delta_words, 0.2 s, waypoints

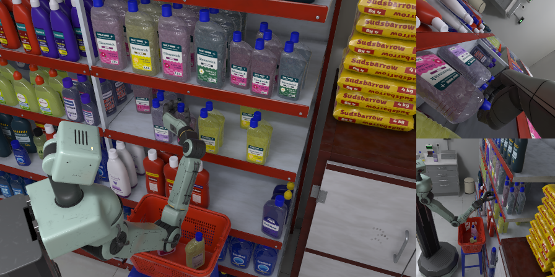R -116 978 1373, 25 -7 97, -97 0 25, 26, tips 20 36 147, 27 81 150, 5 80 150, -16 76 146. Base. Camera 2247, 0 64 77, 100 0 0

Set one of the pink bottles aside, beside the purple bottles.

R left 5 down 3 away 2 tipaway 0 open 1t501500500i500501500m500501500r500500500 B500500500
